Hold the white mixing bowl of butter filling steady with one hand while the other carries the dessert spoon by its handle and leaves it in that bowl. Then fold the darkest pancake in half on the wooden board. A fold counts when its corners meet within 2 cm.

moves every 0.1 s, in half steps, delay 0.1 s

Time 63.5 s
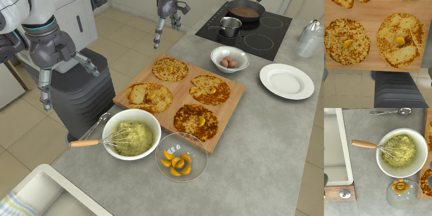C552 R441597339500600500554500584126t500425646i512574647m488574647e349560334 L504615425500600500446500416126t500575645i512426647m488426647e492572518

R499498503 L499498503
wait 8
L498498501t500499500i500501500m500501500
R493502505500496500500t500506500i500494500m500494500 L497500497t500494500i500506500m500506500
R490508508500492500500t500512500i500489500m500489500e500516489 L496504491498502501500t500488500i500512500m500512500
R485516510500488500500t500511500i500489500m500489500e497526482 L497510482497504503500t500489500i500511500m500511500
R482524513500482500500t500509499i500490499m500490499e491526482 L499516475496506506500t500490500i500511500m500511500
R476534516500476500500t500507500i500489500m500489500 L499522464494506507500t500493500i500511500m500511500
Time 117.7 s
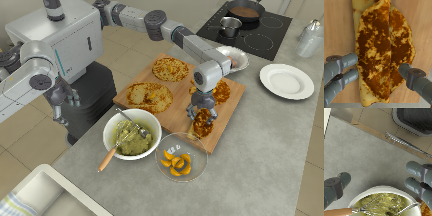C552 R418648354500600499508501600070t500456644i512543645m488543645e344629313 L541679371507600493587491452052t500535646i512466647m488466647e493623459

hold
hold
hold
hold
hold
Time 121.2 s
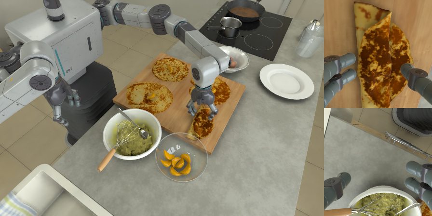C552 R418648354500600499508501600070t500456644i512543645m488543645e344629313 L543678377513599492586485452058t500538646i512463647m488463647e497621467

R499498503 L522508530495500487500
L528506506493500488500
L532498490494500489500
L533494479494500489500
L531492475494500489500
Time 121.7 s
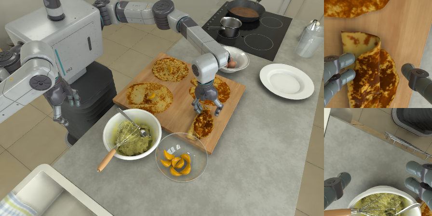C552 R418648354500600499508501600070t500456644i512543645m488543645e344629313 L551679380523596487584473453059t500539646i512462647m488462647e501619476

L529490474494500489500
L525488471494500489500
L522484468494500489500
L521478464493500488500
L517464466494500489500
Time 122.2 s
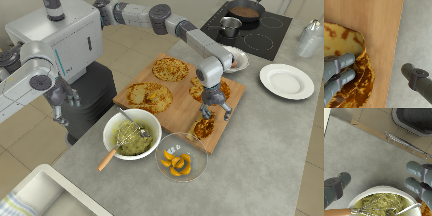C552 R418648354500600499508501600070t500456644i512543645m488543645e344629313 L559677372532593482581463454060t500539646i512462647m488462647e498621468

L511446472495500493500
L498426490499500498500
L483418511502500506500
L460424536508500514500
L442440556512498521500
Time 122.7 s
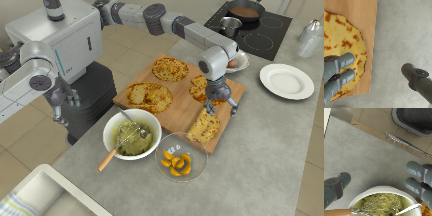C552 R418648354500600499508501600070t500456644i512543645m488543645e344629313 L558661368533593482581463455060t500539646i512462647m488462647e492617460

L438454558513500523500
L445462553512500521500
L459472537509500518500
L471480526507500512500
L484490515
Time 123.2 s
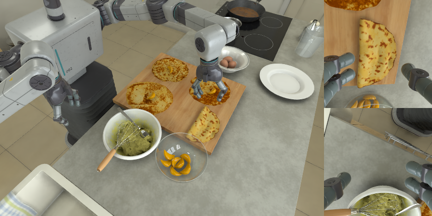C552 R418648355500600499508501600070t500456644i512543645m488543645e344629313 L545651379517598491586481452060t500539646i512462647m488462647e496609469

hold
hold
L498498505
hold
hold
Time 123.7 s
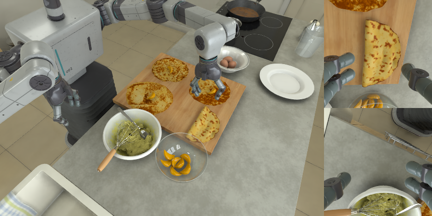C552 R418648354500600499508501600070t500456644i512543645m488543645e344629313 L544651381515599492586483452060t500539646i512462647m488462647e496609470

hold
hold
hold
hold
hold
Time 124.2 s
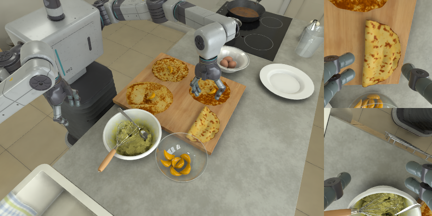C552 R418648354500600499508501600070t500456644i512543645m488543645e344629313 L544651381515599492586483452060t500539646i512462647m488462647e496609470

hold
hold
hold
hold
hold
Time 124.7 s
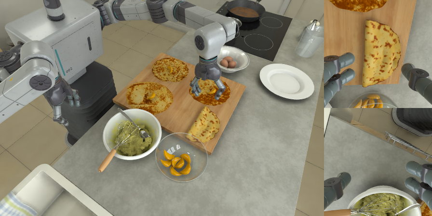C552 R418648354500600499508501600070t500456644i512543645m488543645e344629313 L544651381515599492586483452060t500539646i512462647m488462647e496609470

hold
hold
hold
hold
hold
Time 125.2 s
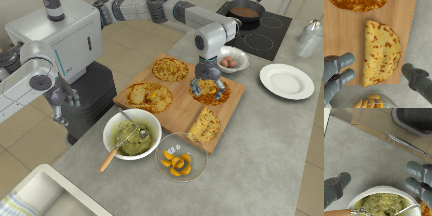C552 R418648354500600499508501600070t500456644i512543645m488543645e344629313 L544651381515599492586483452060t500539646i512462647m488462647e496609470

hold
hold
hold
hold
hold
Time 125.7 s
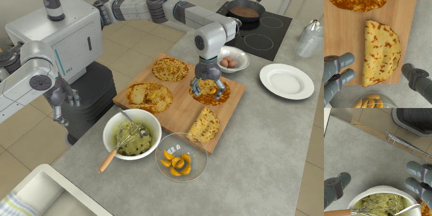C552 R418648354500600499508501600070t500456644i512543645m488543645e344629313 L544651381515599492586483452060t500539646i512462647m488462647e496609470

hold
hold
hold
hold
hold
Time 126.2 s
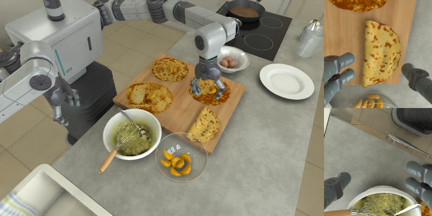C552 R418648354500600499508501600070t500456644i512543645m488543645e344629313 L544651381515599492586483452060t500539646i512462647m488462647e496609470

hold
hold
hold
hold
hold
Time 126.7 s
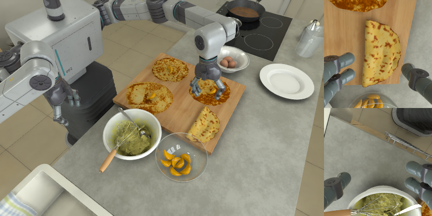C552 R418648354500600499508501600070t500456644i512543645m488543645e344629313 L544651381515599492586483452060t500539646i512462647m488462647e496609470

hold
hold
hold
hold
hold
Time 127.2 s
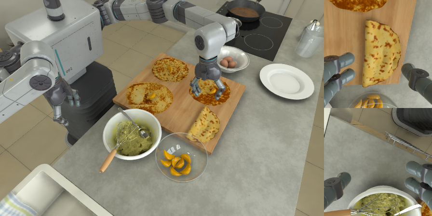C552 R418648354500600499508501600070t500456644i512543645m488543645e344629313 L544651381515599492586483452060t500539646i512462647m488462647e496609470

hold
hold
hold
hold
hold
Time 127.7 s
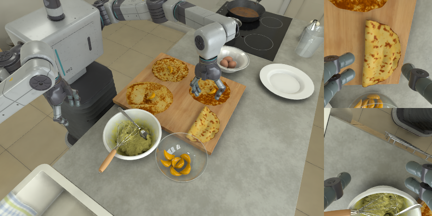C552 R418648354500600499508501600070t500456644i512543645m488543645e344629313 L544651381515599492586483452060t500539646i512462647m488462647e496609470

hold
hold
hold
hold
hold
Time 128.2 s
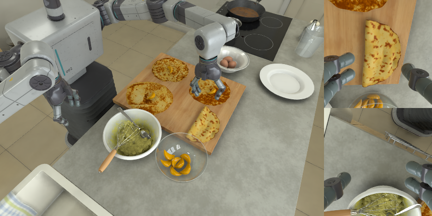C552 R418648354500600499508501600070t500456644i512543645m488543645e344629313 L544651381515599492586483452060t500539646i512462647m488462647e496609470

hold
hold
hold
hold
hold
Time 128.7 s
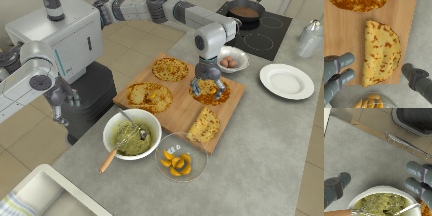C552 R418648354500600499508501600070t500456644i512543645m488543645e344629313 L544651381515599492586483452060t500539646i512462647m488462647e496609470

hold
hold
hold
hold
hold
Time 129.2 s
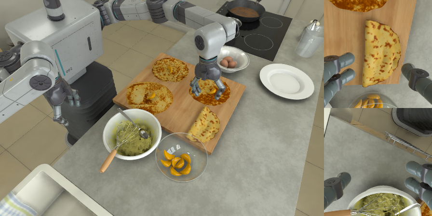C552 R418648354500600499508501600070t500456644i512543645m488543645e344629313 L544651381515599492586483452060t500539646i512462647m488462647e496609470

hold
hold
hold
hold
hold
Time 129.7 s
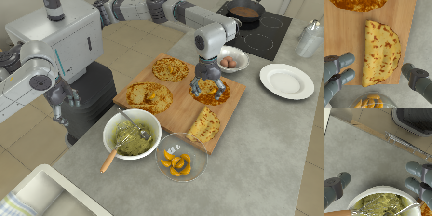C552 R418648354500600499508501600070t500456644i512543645m488543645e344629313 L544651381515599492586483452060t500539646i512462647m488462647e496609470

hold
hold
hold
hold
hold
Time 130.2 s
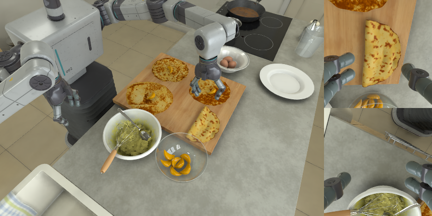C552 R418648354500600499508501600070t500456644i512543645m488543645e344629313 L544651381515599492586483452060t500539646i512462647m488462647e496609470

hold
hold
hold
hold
hold
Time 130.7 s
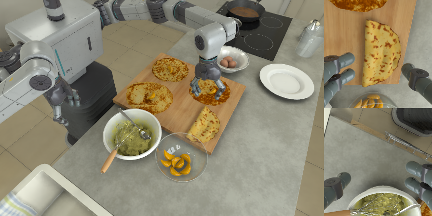C552 R418648354500600499508501600070t500456644i512543645m488543645e344629313 L544651381515599492586483452060t500539646i512462647m488462647e496609470

hold
hold
hold
hold
hold
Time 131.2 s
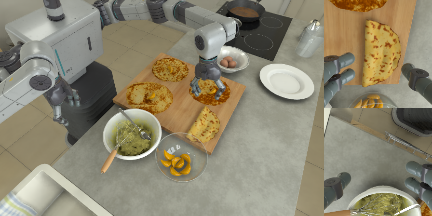C552 R418648354500600499508501600070t500456644i512543645m488543645e344629313 L544651381515599492586483452060t500539646i512462647m488462647e496609470

hold
hold
hold
hold
hold
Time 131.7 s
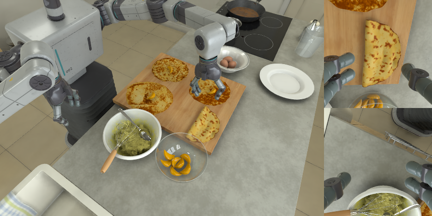C552 R418648354500600499508501600070t500456644i512543645m488543645e344629313 L544651381515599492586483452060t500539646i512462647m488462647e496609470

hold
hold
hold
hold
hold
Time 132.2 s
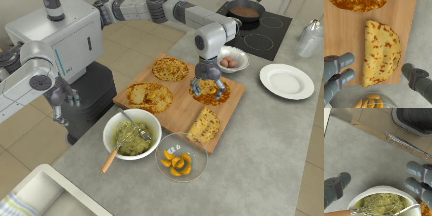C552 R418648354500600499508501600070t500456644i512543645m488543645e344629313 L544651381515599492586483452060t500539646i512462647m488462647e496609470

hold
hold
hold
hold
hold
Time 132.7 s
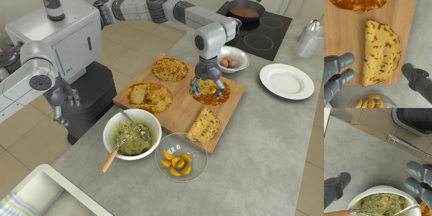C552 R418648354500600499508501600070t500456644i512543645m488543645e344629313 L544651381515599492586483452060t500539646i512462647m488462647e496609470

L507504497499500496500
L517512487495500493500
L529524474491500486500
L540532464488500481500
L547542454486500475500
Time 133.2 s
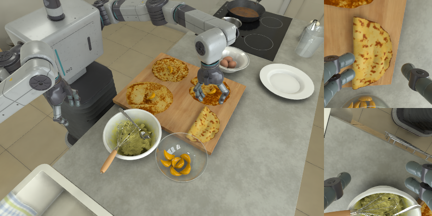C552 R418648354500600499508501600070t500456644i512543645m488543645e344629313 L549654376522597488584475453060t500539646i512462647m488462647e495610468

L554544450484500474500
L557548448483500472500
L557548448485500472500
L546548457486500475500
L535546468488500481500
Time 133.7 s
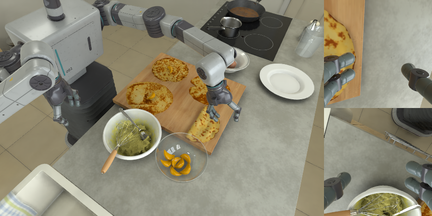C552 R418648354500600499508501600070t500456644i512543645m488543645e344629313 L564667362543587476576451457060t500539646i512462647m488462647e492619458

L521542481
L510538492496500495500
L504532499
L501528502
L495516504
